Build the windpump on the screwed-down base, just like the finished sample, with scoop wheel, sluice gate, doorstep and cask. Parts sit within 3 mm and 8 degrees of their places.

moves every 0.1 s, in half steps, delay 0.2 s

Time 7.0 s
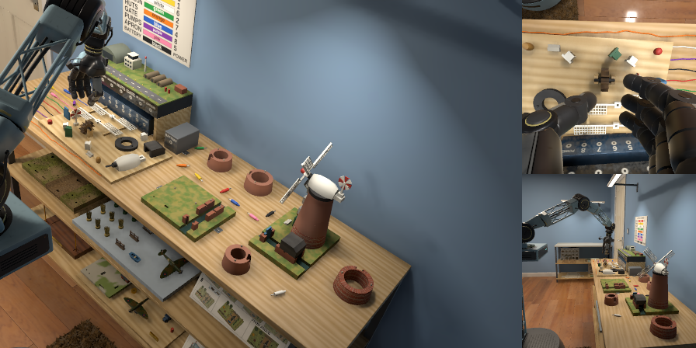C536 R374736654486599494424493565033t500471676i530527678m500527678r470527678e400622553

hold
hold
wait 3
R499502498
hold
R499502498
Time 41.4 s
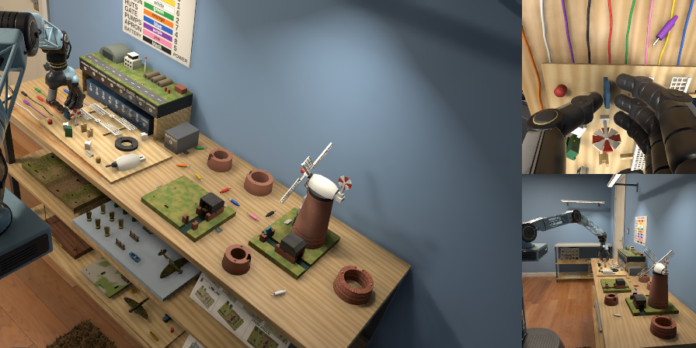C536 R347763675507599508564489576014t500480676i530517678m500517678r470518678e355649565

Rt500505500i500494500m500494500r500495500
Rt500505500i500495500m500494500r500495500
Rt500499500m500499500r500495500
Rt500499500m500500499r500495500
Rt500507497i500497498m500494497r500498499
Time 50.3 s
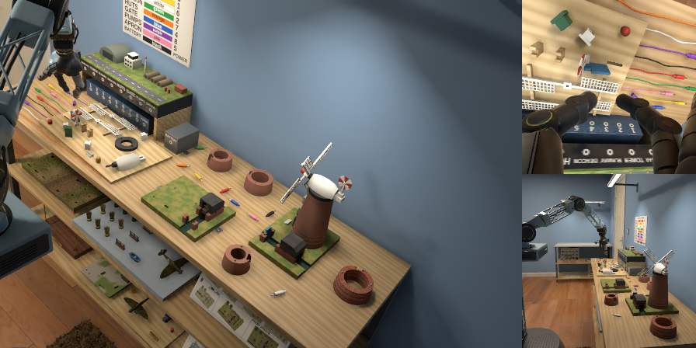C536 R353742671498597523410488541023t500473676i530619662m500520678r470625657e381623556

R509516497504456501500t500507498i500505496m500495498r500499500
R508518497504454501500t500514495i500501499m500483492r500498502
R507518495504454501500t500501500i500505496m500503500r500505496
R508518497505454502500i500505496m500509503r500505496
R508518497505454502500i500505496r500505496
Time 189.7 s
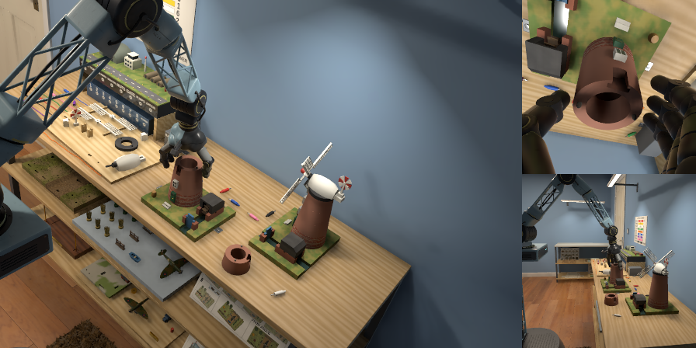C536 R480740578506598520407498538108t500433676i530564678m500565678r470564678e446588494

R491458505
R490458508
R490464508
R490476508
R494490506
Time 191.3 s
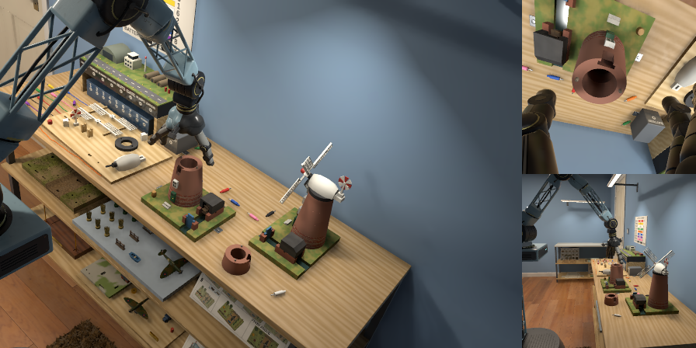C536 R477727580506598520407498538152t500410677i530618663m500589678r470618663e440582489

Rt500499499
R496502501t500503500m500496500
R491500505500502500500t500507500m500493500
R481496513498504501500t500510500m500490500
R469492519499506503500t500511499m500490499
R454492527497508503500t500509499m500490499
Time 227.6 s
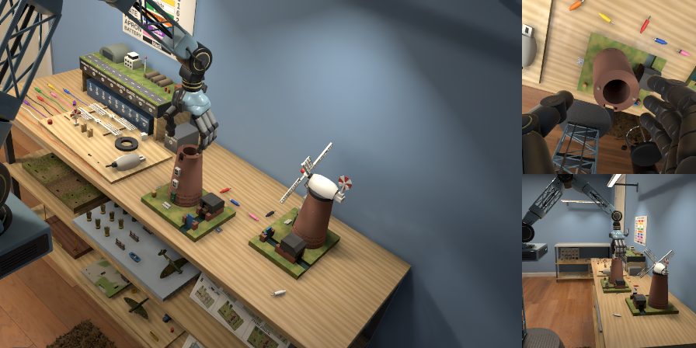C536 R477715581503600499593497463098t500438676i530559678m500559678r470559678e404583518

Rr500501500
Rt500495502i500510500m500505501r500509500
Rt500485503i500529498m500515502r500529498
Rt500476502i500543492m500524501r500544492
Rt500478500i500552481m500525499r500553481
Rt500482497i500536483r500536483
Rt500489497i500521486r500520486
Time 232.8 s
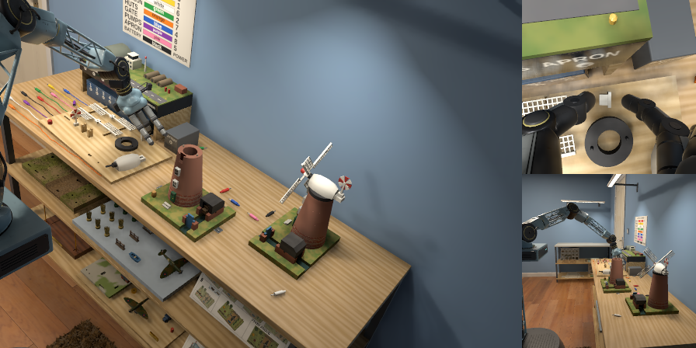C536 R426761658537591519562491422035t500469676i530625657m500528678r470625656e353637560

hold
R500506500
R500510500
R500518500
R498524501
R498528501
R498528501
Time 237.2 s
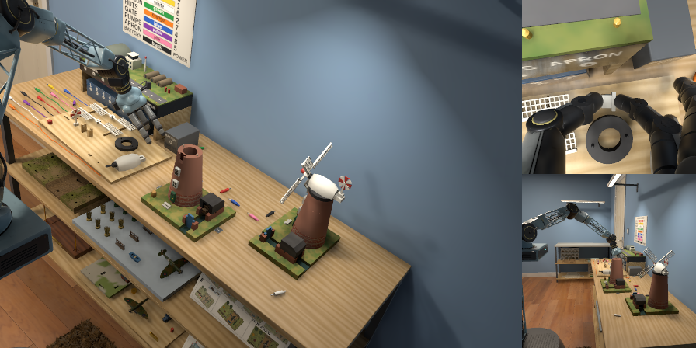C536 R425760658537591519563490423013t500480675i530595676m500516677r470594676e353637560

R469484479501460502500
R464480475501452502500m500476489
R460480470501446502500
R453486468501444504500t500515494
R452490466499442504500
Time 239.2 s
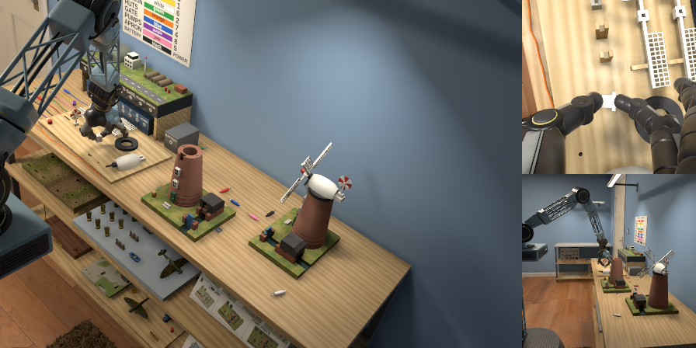C536 R389764636480591535579493562013t500480675i530595676m500516677r470594676e415611542

hold
hold
hold
R499502498500498500500
R501504497
R502506499
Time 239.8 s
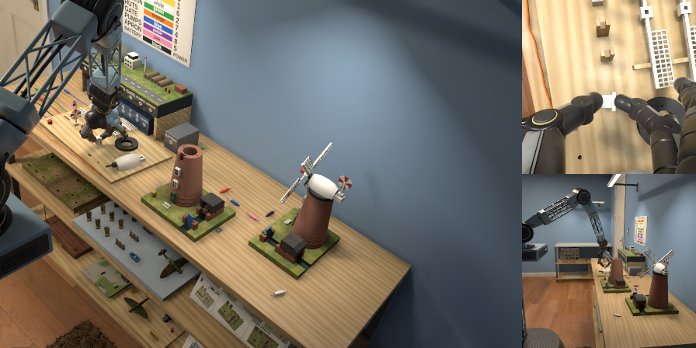C536 R389766636479591535578494562013t500480675i530595676m500516677r470594676e416613543

R500508500
R499512498
R499512498
R499512498
R500510500
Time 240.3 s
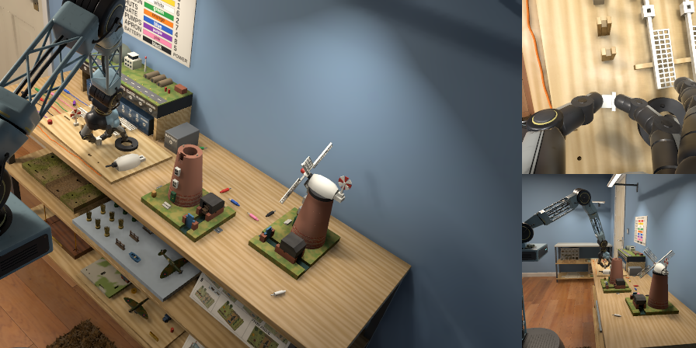C536 R389767635479591535578494562013t500480675i530595676m500516677r470594676e416614543

hold
R502504499
hold
R500504500
hold
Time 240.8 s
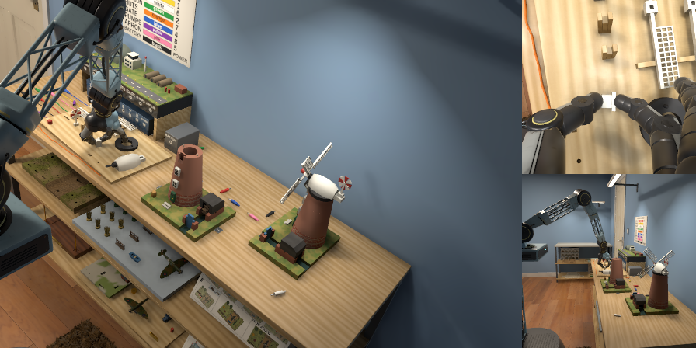C536 R389769635479591535578494562013t500480675i530595676m500516677r470594676e417615544

hold
Rt500508497m500488495
Rt500499500m500499500
Rm500501500
Rt500499500
Rm500501500
Rt500499500
Rt500495500i500502499m500505500r500502499
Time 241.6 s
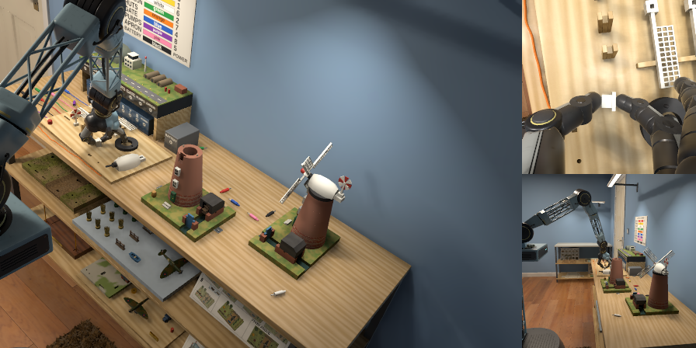C536 R389769635479591535578494562017t500478675i530595676m500519677r470594676e417615544

Rt500491500i500515492m500509500r500515492
Ri500517491r500517491
Rt500496500i500516490r500517490
Ri500515489r500515489
Ri500513490r500513490
Ri500509494r500510492
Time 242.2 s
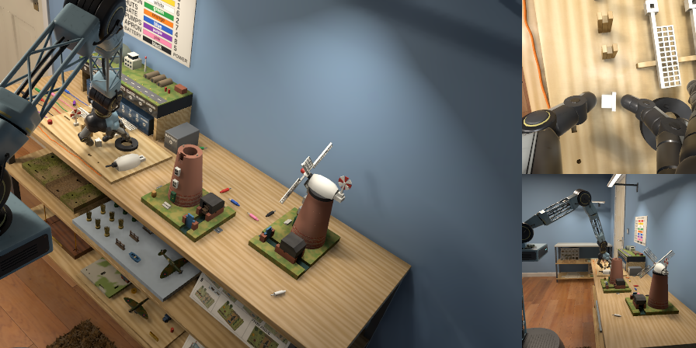C536 R389769635479591535578494562034t500470675i530610668m500527678r470610668e417615544

Ri500505496
Ri500502498r500503498
hold
Ri500502499
hold
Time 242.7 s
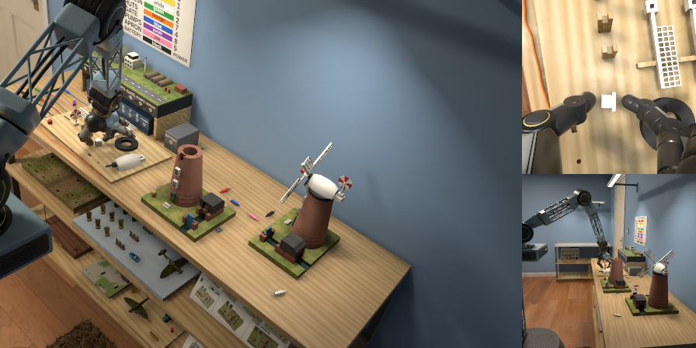C536 R389769635479591535578494562035t500470675i530623658m500528678r470624657e417615544

hold
R500500500
R500496500
R500492500
R500486500
R500478500500498500500
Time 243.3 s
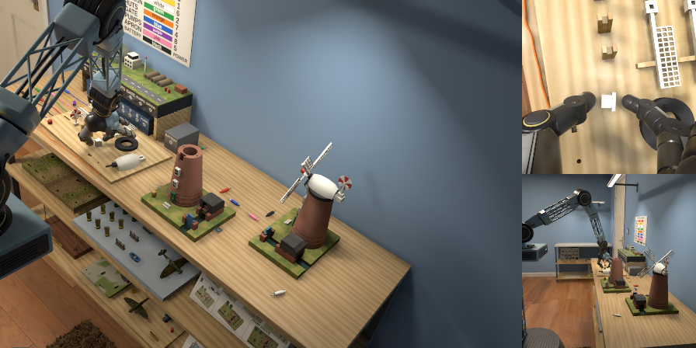C536 R389769635479591535578494562035t500470675i530625657m500528678r470624657e417615544

R500472500499492498500
R500470500497486497500
R500472500494476494500
R498478501492466490500
R499486503492456488500
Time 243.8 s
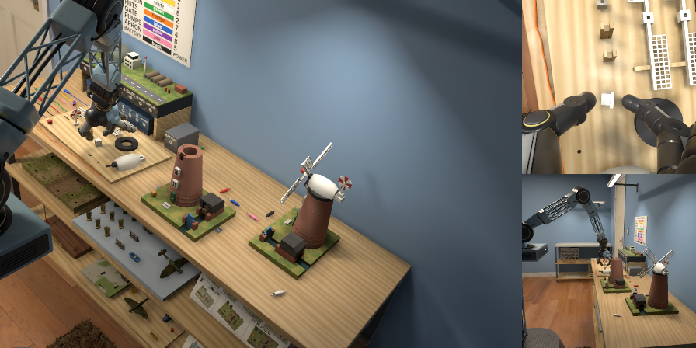C536 R389762635479592533575493566035t500470675i530625657m500528678r470624657e416611541

R499494503488448485500
R499498503490444482500
R494500502491442480500
R494500502493442479500
R496500501495442479500
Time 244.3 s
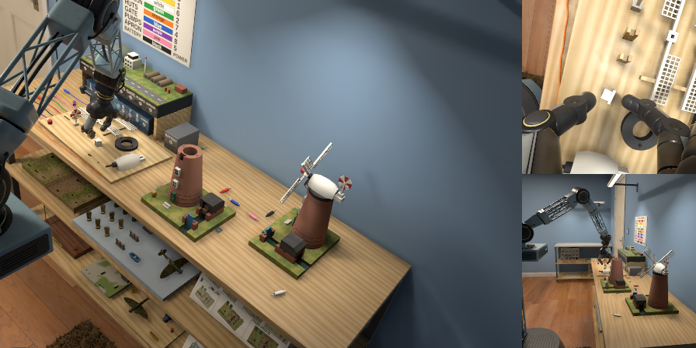C536 R389759635479596518542493590035t500470675i530625657m500528678r470624657e413611543

R496500501499442479500
R496500499501442478500
R495500498503442478500
R495500498505444479500
R495502498506446481500
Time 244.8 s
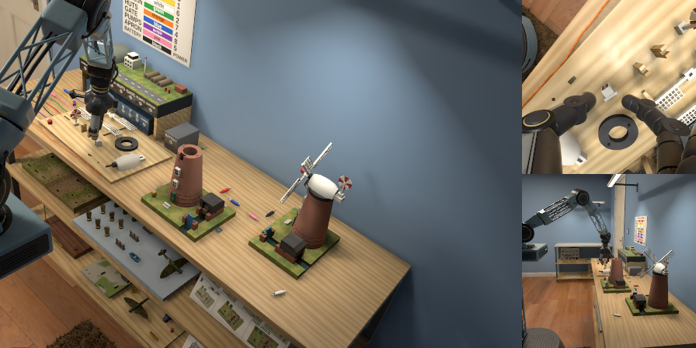C536 R388758635491599507490492599035t500470675i530625657m500528678r470624657e407613546

R497502499507450483500
R497506499507456485500
R497508499507466489500
R497512497506476492500
R499512498502486495500
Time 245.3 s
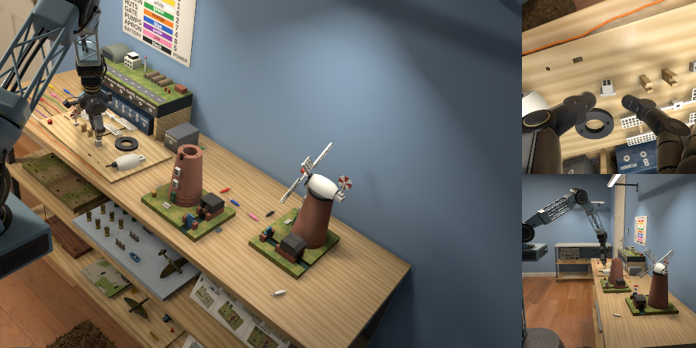C536 R388758635504599511445492583035t500470675i530625657m500528678r470624657e401611546

R499510498501494497500
R502508499
R502508499
hold
hold
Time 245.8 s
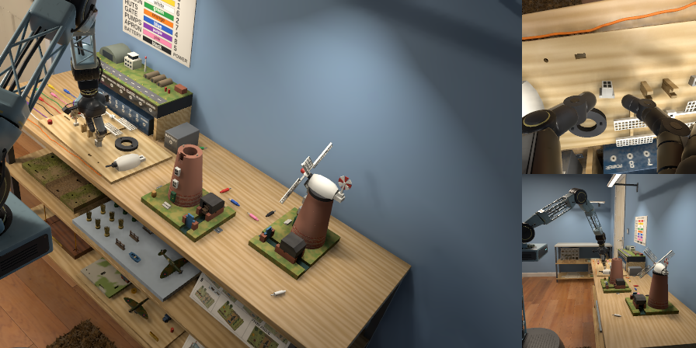C536 R387760634506599514435493576035t500470675i530625657m500528678r470624657e400611546

hold
R500504500
R498510501
R498518501501500497500
R500524500
R498526501
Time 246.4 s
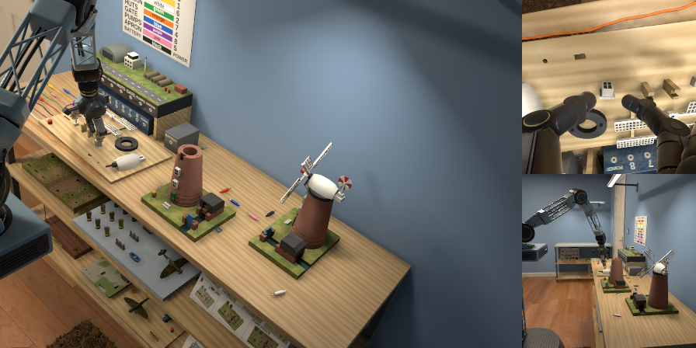C536 R387762634506599514435493576035t500470675i530625657m500528678r470624657e400612547

R500524500502500499500
R500520500
R499514498501500497500
R500508500
hold
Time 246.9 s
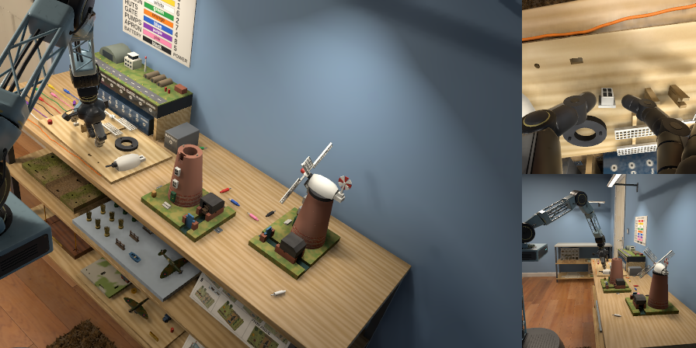C536 R387767635507599516435493576035t500470675i530625657m500528678r470624657e397614549

R500502500
hold
Rm500499501
Rt500504501m500496501
Rt500508500m500492500
Rt500511501m500490500
Rt500505500m500494500
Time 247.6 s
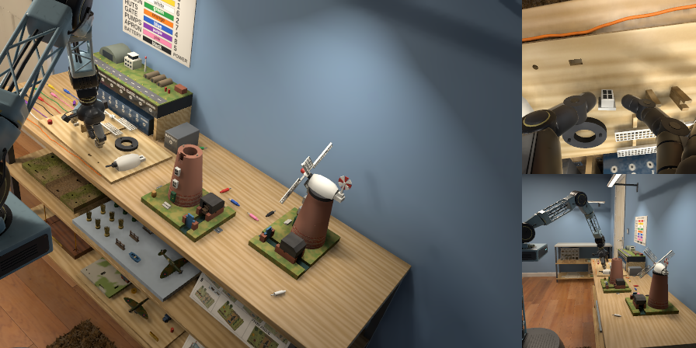C536 R387768635508598516435493576033t500471675i530625657m500527678r470624657e396615550

Rt500505500m500495500
Rt500503499m500496499
Rt500510497i500496503m500486495r500497502
Rt500515494i500493506m500477490r500493506
Rt500515494i500493506m500477490r500493506
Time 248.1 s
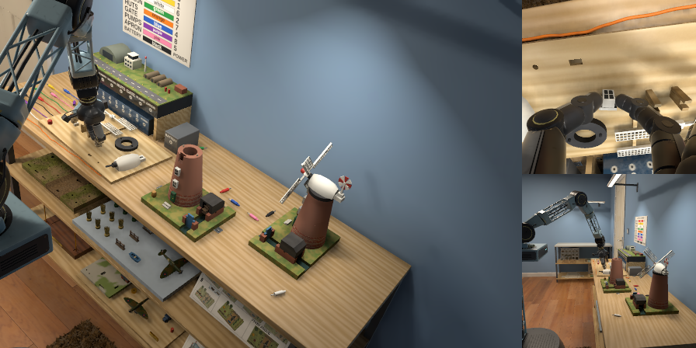C536 R387768635508598516435493576016t500479676i530625657m500518678r470624657e396615550

Ri500492506m500479491r500492506
Rt500513495i500492506m500481492r500492506
Rt500512496i500492506m500482493r500492506
Rt500511496i500492505m500483493r500492505
Ri500492505r500492505
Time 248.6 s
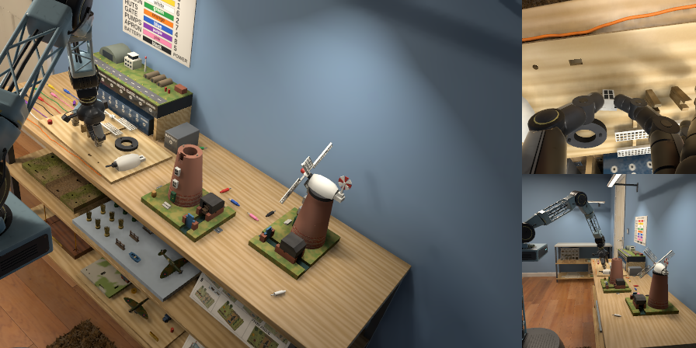C536 R387768635508598516435493576012t500481675i530614665m500516678r470614666e396615550

Rt500510496i500492505m500484494
R500500500i500492505m500485494r500494504
R500494500i500493504r500494503
R500486500i500496502r500496502
R501478497t500509497
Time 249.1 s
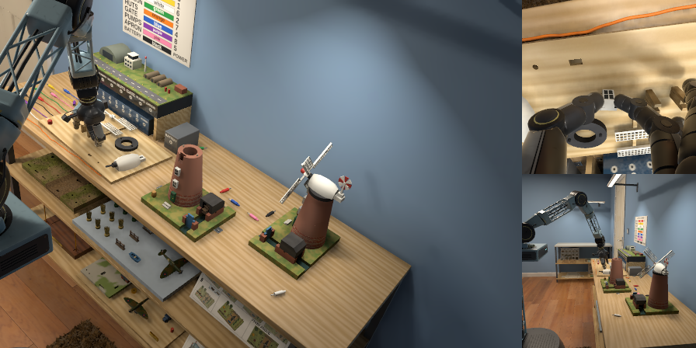C536 R387768635508598516435493576013t500481676i530603673m500517678r470604672e396615550

R499472498i500499500r500498501
R500470500
R501474502i500498501m500486495r500497501
R502484499i500497501e515478482
R502492499r500498501e514484486
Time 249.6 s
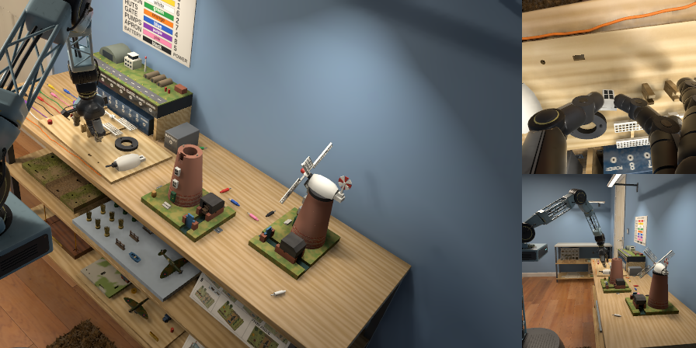C536 R387762635508598516435493576013t500481676i530598675m500517678r470599675e396611547

Rm500487495r500497501e507486489
Ri500499500
Rt500508497
R500500500
R503492497
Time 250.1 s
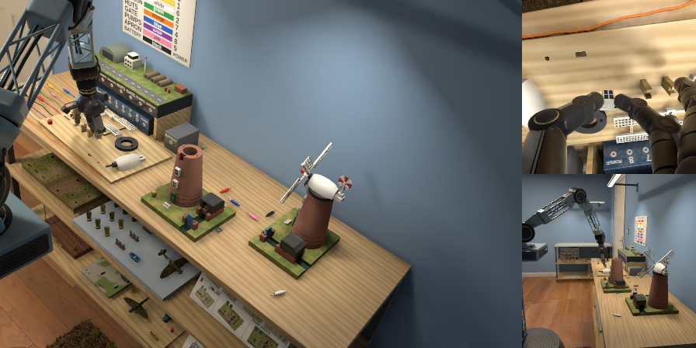C536 R387759635508598516435493576013t500481676i530595676m500517678r470594676e398609546

R506478494
R517458488497498499500
R525440481497496499500
R539422472495494498500
R550410461495494498500
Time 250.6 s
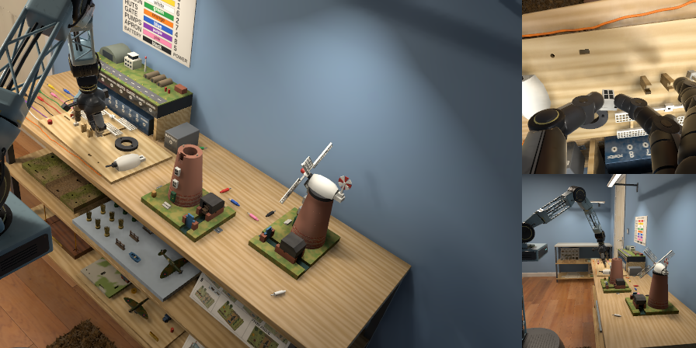C536 R388754633508598515434494575013t500481676i530594676m500517678r470594677e399606543

R563406455494494496500
R570410446494494496500
R575414442492494496500
R582420437492494496500
R586430436492494496500
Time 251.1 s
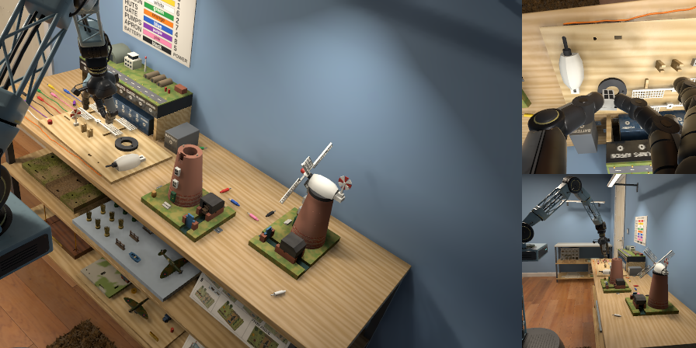C536 R402732623511599513430498572013t500481676i530594676m500517678r470594677e406591528

R589438433494494496500
R593452427494494496500
R597464426494494496500
R601480424492494496500
R603490424492494496500
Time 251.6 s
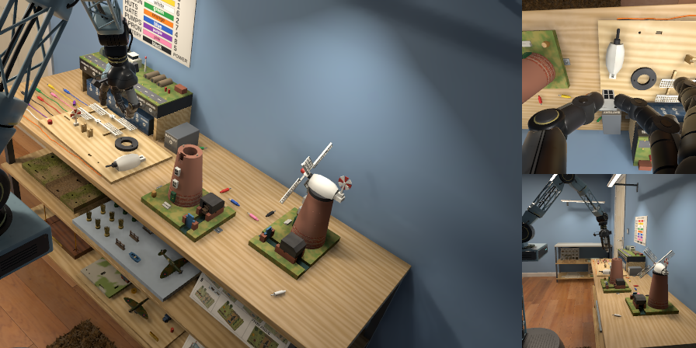C536 R424714607514599509426504567013t500481676i530594676m500517678r470594677e412578508

R604498421494494494500
R603502419494494494500
R602502422496494495500
R599504425496494495500
R587506433496494495500
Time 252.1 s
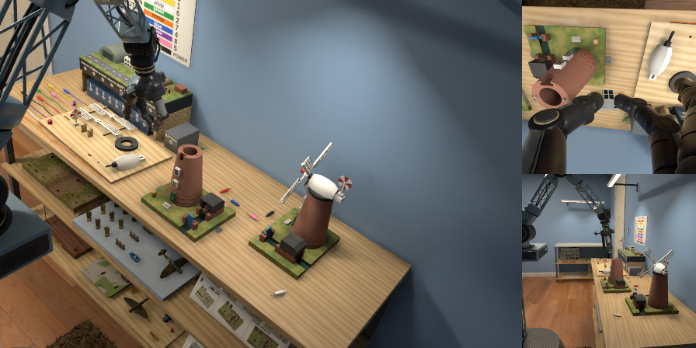C536 R450711587517598505423510563013t500481676i530594676m500517678r470594677e418573495

R570510446496496495500
R551512463497498497500
R535512473497498499500
R519514487
R507514495499500498500
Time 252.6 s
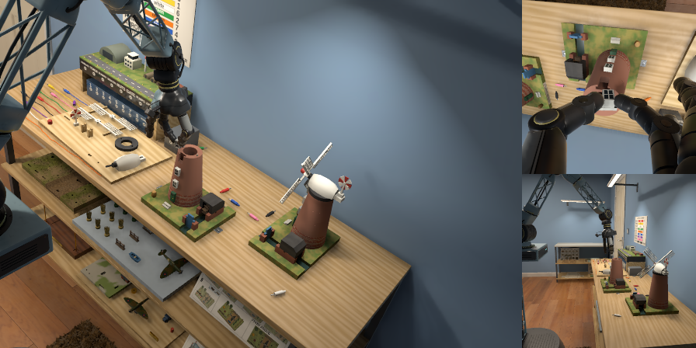C536 R470712571520598504420514559013t500481676i530594676m500517678r470594677e423572487

R500510500
R498508501
hold
R500504500
hold
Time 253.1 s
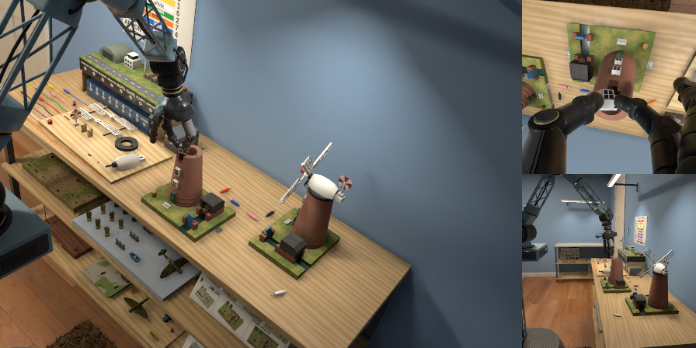C536 R473715570521598503420515558013t500481676i530594676m500517678r470594677e424573488

hold
R500506500498500501500
R500510500
R498514501498500501500e504500494
R498514501498500501500
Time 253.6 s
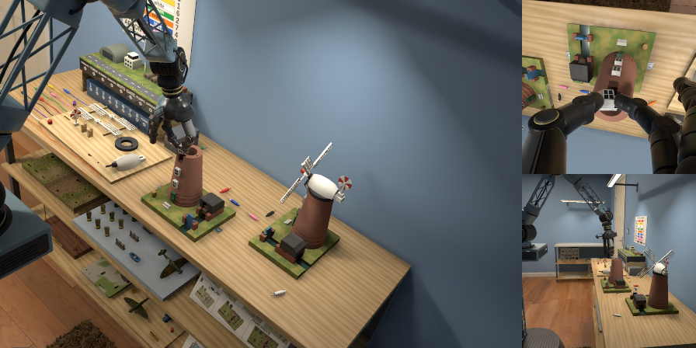C536 R473715570520598502420515558013t500481676i530594676m500517678r470594677e425573488

R498514501498500501500
R497512503
R495510504
R495506504
R496504501501500502500
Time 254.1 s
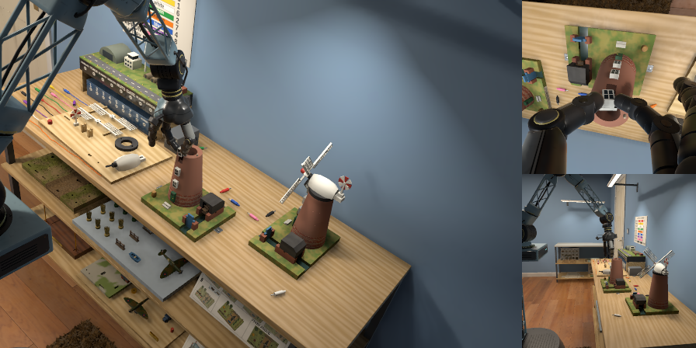C536 R472718570520598501420516558013t500481676i530594676m500517678r470594677e427575490

R498502501503500503500
R502502499504500505500
R504504499505500507500
R504504499505500509500
R503504497507500508500
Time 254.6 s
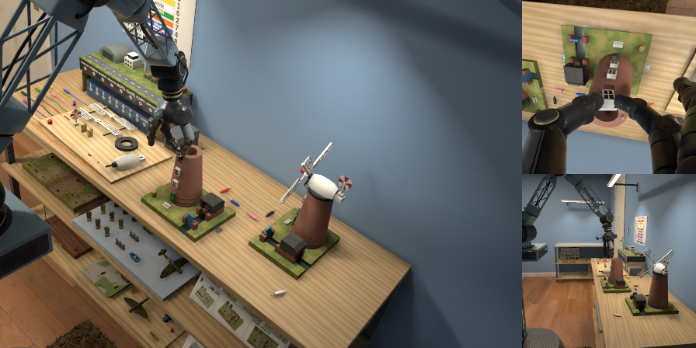C536 R472718570517598503420513558013t500481676i530594676m500517678r470594677e428575489

R503502497507500508500
R503504497507500508500
R504504499507500508500
R505506496508500510500
R503506497508500510500
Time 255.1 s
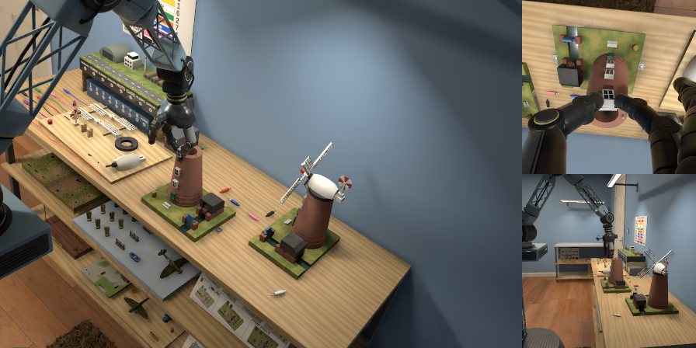C536 R472719570510599508419504559013t500481676i530594676m500517678r470594677e432575485

R505506496508500510500
R503504497505500509500
R501504497504500505500
R502504499503500503500
R500502500
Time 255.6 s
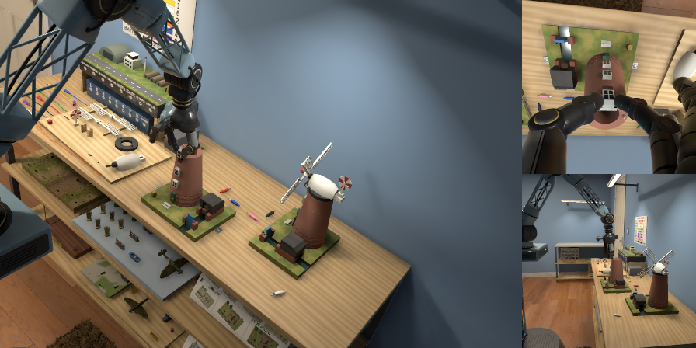C536 R473719569503599514419494559013t500481676i530594676m500517678r470594677e437577480

hold
hold
R500504500
R500506500
R500508500
R500508500
